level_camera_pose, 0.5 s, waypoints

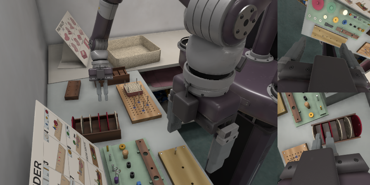R -144 543 728, 8 84 -54, -99 0 -15, 15. L 99 298 269, 0 100 0, -51 0 86, 94. Base. Camera 718, 0 58 82, 100 -1 0
R464636432508584446401500485015 L525575317500600500449500586094 B500500500

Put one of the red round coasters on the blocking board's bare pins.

R465636436510586450402500479015
